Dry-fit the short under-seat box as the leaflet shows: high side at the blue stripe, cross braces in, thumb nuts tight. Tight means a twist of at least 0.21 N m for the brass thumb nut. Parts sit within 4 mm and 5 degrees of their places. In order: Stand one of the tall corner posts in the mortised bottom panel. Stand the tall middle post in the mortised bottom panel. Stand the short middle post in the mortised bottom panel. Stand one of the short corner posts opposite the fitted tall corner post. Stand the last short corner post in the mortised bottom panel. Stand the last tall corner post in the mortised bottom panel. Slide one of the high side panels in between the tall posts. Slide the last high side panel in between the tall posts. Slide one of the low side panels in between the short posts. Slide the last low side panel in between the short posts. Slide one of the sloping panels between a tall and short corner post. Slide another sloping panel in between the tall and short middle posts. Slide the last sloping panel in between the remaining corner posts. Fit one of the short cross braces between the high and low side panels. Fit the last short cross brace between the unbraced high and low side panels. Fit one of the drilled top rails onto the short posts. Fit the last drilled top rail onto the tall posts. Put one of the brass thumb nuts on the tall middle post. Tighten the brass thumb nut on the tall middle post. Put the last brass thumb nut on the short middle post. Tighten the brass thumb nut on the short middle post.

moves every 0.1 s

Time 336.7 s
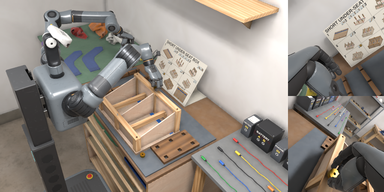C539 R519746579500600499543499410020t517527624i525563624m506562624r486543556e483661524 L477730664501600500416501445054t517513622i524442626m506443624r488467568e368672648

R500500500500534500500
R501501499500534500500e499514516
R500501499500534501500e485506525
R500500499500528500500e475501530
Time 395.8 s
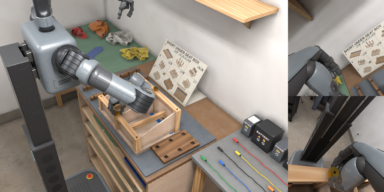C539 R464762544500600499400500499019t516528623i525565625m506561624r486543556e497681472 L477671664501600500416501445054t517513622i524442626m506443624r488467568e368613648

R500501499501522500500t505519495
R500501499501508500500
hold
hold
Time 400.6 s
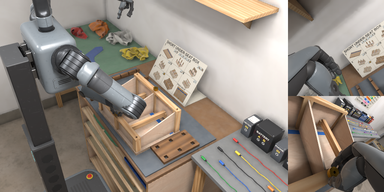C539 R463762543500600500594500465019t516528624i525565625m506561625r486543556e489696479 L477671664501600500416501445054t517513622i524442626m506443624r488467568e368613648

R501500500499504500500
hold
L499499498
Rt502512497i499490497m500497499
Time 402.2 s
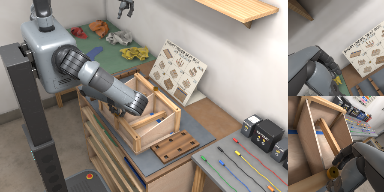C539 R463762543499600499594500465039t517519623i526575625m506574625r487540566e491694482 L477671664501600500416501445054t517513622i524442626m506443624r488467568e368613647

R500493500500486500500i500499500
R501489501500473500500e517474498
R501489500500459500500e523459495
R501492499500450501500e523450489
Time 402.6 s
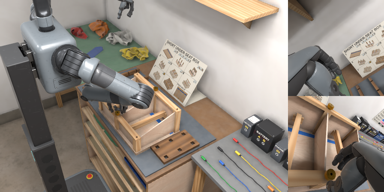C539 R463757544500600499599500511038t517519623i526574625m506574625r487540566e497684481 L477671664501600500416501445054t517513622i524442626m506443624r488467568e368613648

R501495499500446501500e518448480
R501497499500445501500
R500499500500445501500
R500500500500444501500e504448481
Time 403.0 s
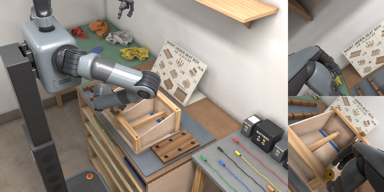C539 R464757544501600499560500580038t517519623i526574625m506574625r487540566e503662472 L477671664501600500416501445054t517513622i524442626m506443624r488467568e368613648

R501500500500444501500
R501499501500444502500e499460491
R501499501500444502500
R501500501500444501500
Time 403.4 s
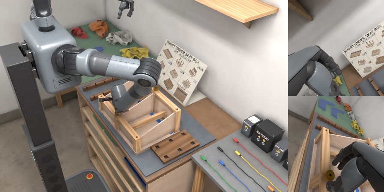C539 R464756544501600500480500598038t517519623i526574625m506574625r487540566e503645469 L477671664501600500416501445054t517513622i524442626m506443624r488467568e368613648

R501501500499444501500
R502501499498445501500
R501500500499445501500
R500500502499445501500
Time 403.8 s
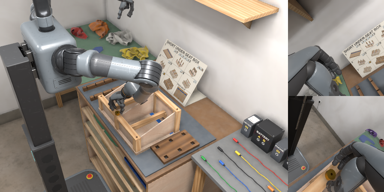C539 R464757543501600500414501551038t517519623i526574625m506574625r487540566e504649471 L477671664501600500416501445054t517513622i524442626m506443624r488467568e368613648

R500500503499445501500
R499500503499444501500
R499500503499444501500
R498499502499445500500
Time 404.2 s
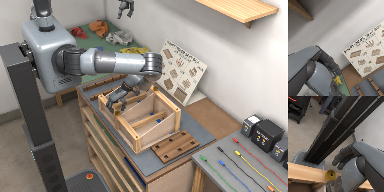C539 R464757544500600500404500471038t517519623i526574625m506574625r487540566e507651491 L477671664501600500416501445054t517513622i524442626m506443624r488467568e368613648

R498499501499445500500
R498500501499444500500
R498500502499444500500e487495553
R498500501500444500500
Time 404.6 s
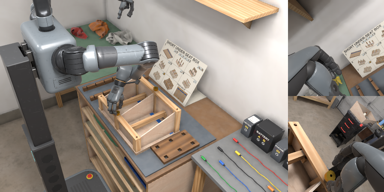C539 R464757544499600500458500409038t517519623i526574625m506574625r487540566e504650512 L477671664501600500416501445054t517513622i524442626m506443624r488467568e368613648

R498500501500444500500
R497500500499444500500
R497500500499445499500
R498501500500445499500e477485536
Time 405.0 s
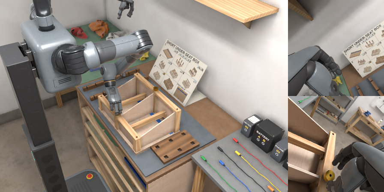C539 R463757543500600499538500408038t517519623i526574625m506574625r487540566e496646529 L477671664501600500416501445054t517513622i524442626m506443624r488467568e368612648

R498505500500445500500
R498508500500448500500
R499510500500457500500e485499518
R499511500500468500500e494509507
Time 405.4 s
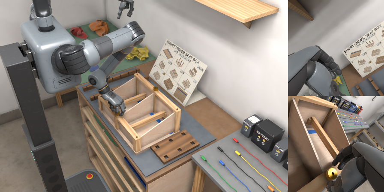C539 R463761543499600499589500455038t517519623i526574625m506574625r487540566e488642540 L477671664501600500416501445054t517513622i524442626m506443624r488467568e368613647

R499507500500483500500e500507501
hold
hold
hold
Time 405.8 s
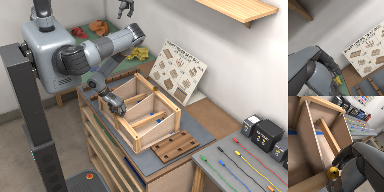C539 R463762543499600499593500463038t517519623i526574625m506574625r487540567e488644540 L477671664501600500416501445054t517513622i524442626m506443624r488467568e368613647

R499500500
Ri500499500m500499500
Rt500504501i500495500m500495500
hold
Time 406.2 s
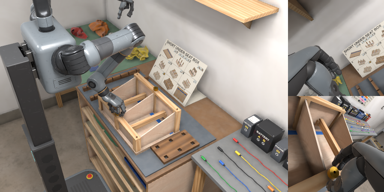C539 R463762543500600499593500463034t517521624i526571625m506571625r487540566e488644540 L477671664501600500416501445054t517513622i524442626m506443624r488467568e368613648

Rt500504500i500495500m500495500
Rt500505500i500495500m500495500
Rt500505500i500495500m500495500
Ri500495500m500495500
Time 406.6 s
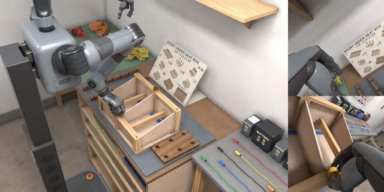C539 R463762543500600499593500463024t517526624i525567625m506565625r487540567e488644540 L477671664501600500416501445054t517513622i524442626m506443624r488467568e368613648

Rt500504500i500501500m500495500
Rt500499500i500501500m500495500
Rt500502499i500497499m500499499
Rt500509498i499492499m500497498r500500499
Rt501515496i499491498m500495497r500500497
hold
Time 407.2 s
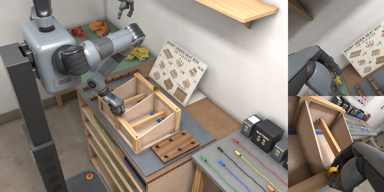C539 R463762543500600499593500463020t517527624i525566625m506562624r487540565e488644540 L477671664501600500416501445054t517513622i524442626m506443624r488467568e368613648

R499500500500511500500m500494498r500500497
R499500500500527500500r500500497
R500500501500540500500i499492498
R500500501500548500500t502514497i499491498r500500497
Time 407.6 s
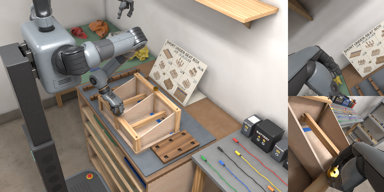C539 R463762544500600499574500433019t516528623i525566625m506562624r487540562e492648536 L477671664501600500416501445054t517513622i524442626m506443624r488467568e368613647

R500501500500551500500t503516495i499490497m500493497r500500497
R501501500500552500500t503518495i499489497
R501500500501552500500m500492497r500501497
R501501500501553500500
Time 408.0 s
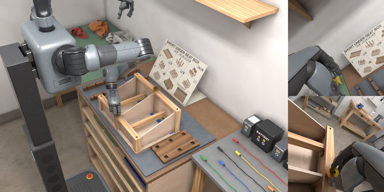C539 R463762544500600499506499400019t516528623i525566625m506561624r487541559e499654524 L477671664501600500416501445054t517513622i524442626m506443624r488467568e368613647

R501501500501553500500m500493497
R501500500501552501500r500501499
R501500499501553501500
R501500499500553500500e509503454
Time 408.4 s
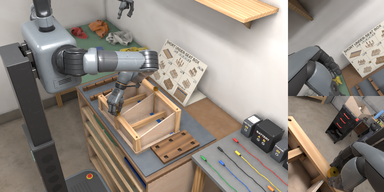C539 R463762544500600499432499426019t516528623i525565625m506561624r487542557e505659506 L477671664501600500416501445054t517513622i524442626m506443624r488467568e368613647

R501500499500552500500
R501500499501552500500
R501500499501549500500
R501500499501545499500
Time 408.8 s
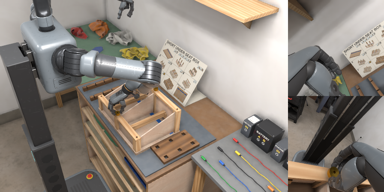C539 R464762544499600499400499494019t516528623i525565625m506561624r487542557e506659486 L477671664501600500416501445054t517513622i524442626m506443624r488467568e368613648

R500500499501541499500
R500500498501537500500
R500500498501535500500
R500500499501535499500
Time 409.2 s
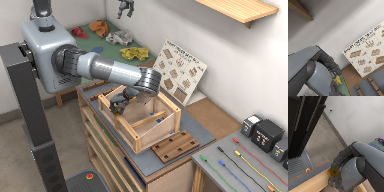C539 R464762544499600499413500550019t516529623i525566625m506561624r487542557e503658471 L477671664501600500416501445054t517513622i524442626m506443624r488467568e368613648

R499500498501534499500
R499500498501534499500
R499500499501534499500t504518495r500501500
R498500500501534500500
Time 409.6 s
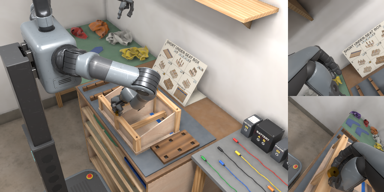C539 R464762544500600499450501586019t516529623i525566625m506561624r486542557e502653466 L477671664501600500416501445054t517513622i524442626m506443624r488467568e368613648

R498500500501534500500e508481522
R499500499500534500500e505493514
R499500498500534499500e499509499
R498500498500534498500e495522484
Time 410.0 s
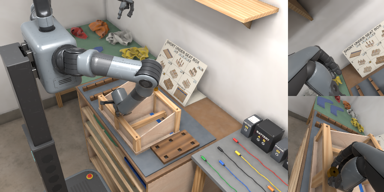C539 R464762544499600500499500600019t517528623i525566625m506561624r486543557e504650471 L477671664501600500416500445054t517513622i524442626m506443624r488467568e368613648

R498500498500535498500e490534476
R498500498500538499500e486542476
R498500498500542499500
R498500499500547499500
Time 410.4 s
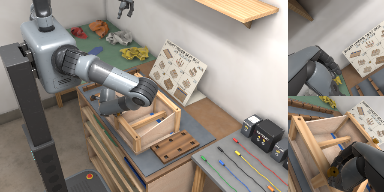C539 R464762543499600500554501584018t518529623i525566625m506561624r486543557e499666463 L477670664501600500416501445054t517513622i524442626m506443624r488467568e368613648

R498500501500549499500e489550516
R497500501500551499500
R497500501500552499500i499488496m500495498e479554522
R498500501499553499500
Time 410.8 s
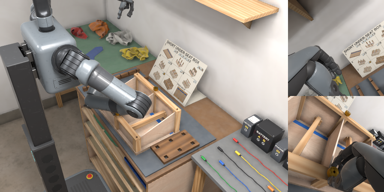C539 R464762543499600500597501524018t518529623i525566625m506561624r486543557e493687469 L477671664501600500416501445054t517513622i524442626m506443624r488467568e368613648

R498500501499545499500e474543518
R498500501499534499500e486524520
R499500502500527499500e511496536
R499500502500517499500e519484535
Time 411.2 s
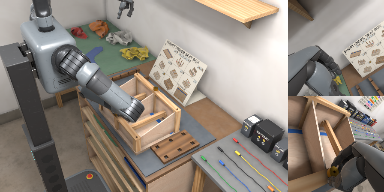C539 R463762543499600500595501468018t518529623i525566625m506561624r486543557e489696479 L477671664501600500416501445054t517513622i524442626m506443624r488467568e368613648

R500500501
hold
R500499500
Rt502515496i499490498m500496499
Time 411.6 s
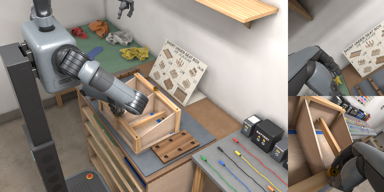C539 R463762544500600499593500462018t517529623i525566625m506561624r486543557e491694483 L477671664501600500416501445054t517513622i524442626m506443624r488467568e368613648

Rt501506498i500496499m500498499
R500499501500500500500t500499500i500500499m500500499
Rt500499500i500501500m500501500
Rt500499500i500502500m500502500
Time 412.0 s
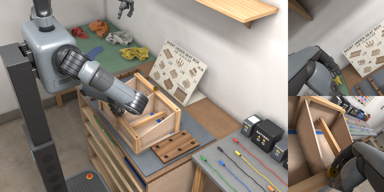C539 R463762544500600499593500463022t517526624i525567625m506562624r486543557e491694483 L477671664501600500416501445054t517513622i524442626m506443624r488467568e368613648

Rt500498500i500502500m500502500
Rt500496500i500504500m500505500
R500500500t500493500i501507500m500511500r500499504
Ri500505500r500497506
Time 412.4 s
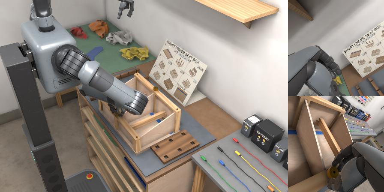C539 R463762544500600499593500463033t517522624i526573625m506570624r487542558e491694483 L477671664501600500416501445054t517513622i524442626m506443624r488467568e368613648

Rr500497507
Rt500499500r500499506
Rr500500504
R500500500500499500500
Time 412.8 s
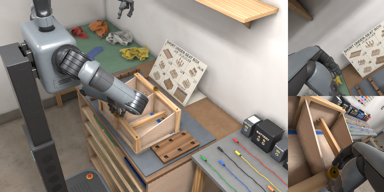C539 R463762544500600499593500463038t517519624i526574625m506574624r487540566e491694483 L477671664501600500416501445054t517513622i524442626m506443624r488467568e368613648

R500496500500491500500
R500491500500479500500r500500501e514480500
R500489499500464500500e522465498
R501490499500453500500e524453493
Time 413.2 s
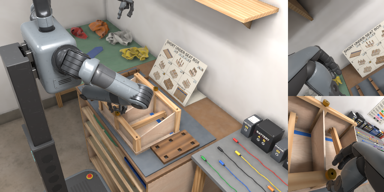C539 R463758544500600499600500502038t517520624i526574625m506574624r487540567e497686483 L477671664501600500416501445054t517513622i524442626m506443624r488467568e368613647

R501493499500447501500e518452478
R501497499500445501500e510456465
R501499499500444501500
R500499499500444501500
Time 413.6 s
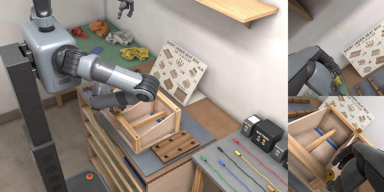C539 R464757544501600499567500574038t517520624i526574625m506574624r487540567e502666472 L477671664501600500416501445054t517513622i524442626m506443624r488467568e368613648

R500500500500443501500e502450481
R501500501500444501500
R501500501500444501500e500466497
R501500501500444502500
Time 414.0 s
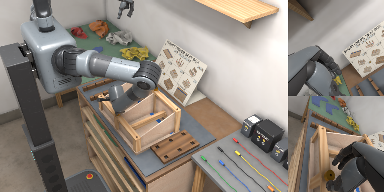C539 R463757544501600500489500599038t517520624i526574625m506574624r487540567e503648467 L477671664501600500416501445054t517513622i524442626m506443624r488467568e368613647

R502500500499444502500
R502500499499445501500
R501500500499445501500
R500500502499444501500
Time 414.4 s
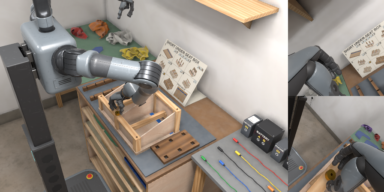C539 R464757543500600500419500559038t517520624i526574625m506574624r487540567e504648470 L477670664501600500416501445054t517513622i524442626m506443624r488467568e368613647

R500500503499444501500
R500500503499444501500
R499500503499444500500
R498500502499444500500e500501559
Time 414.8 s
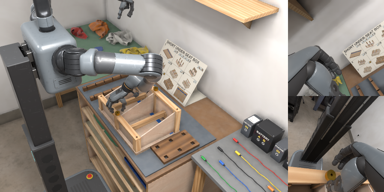C539 R464757544500600500402500479038t517520624i526574625m506574624r487540567e507651489 L477671664501600500416501445054t517513622i524442626m506443624r488467568e368613647

R498499502499444500500
R498499502500444500500
R498500501499444500500
R498500501499444500500
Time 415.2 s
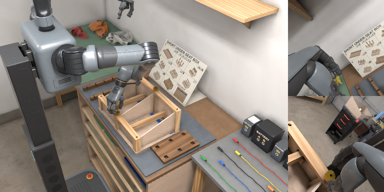C539 R464757544500600500450500414038t517520624i526574625m506574624r487540567e504650511 L477671664501600500416501445054t517513622i524442626m506443624r488467568e368613648

R498500501499444500500e482491548
R497500501500444500500
R497500500500445500500
R497500500500444499500
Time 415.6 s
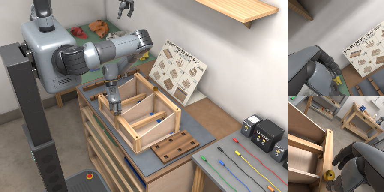C539 R463757544499600500530500405038t517520624i526574625m506574624r487540567e497645528 L477671664501600500416501445054t517513622i524442626m506443624r488467568e368613647

R498503500500444499500
R498507500499445500500
R498510500499453500500e484502519
R499512500500463500500e495509507
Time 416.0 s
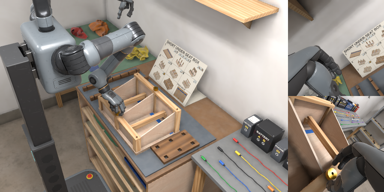C539 R463760544500600499587499451038t517520624i526574625m506574624r487540567e488642540 L477671664501600500416501445054t517513622i524442626m506443624r488467568e368613647

R499509500500478500500e499509502
R499504499500492500500e499506501
hold
hold
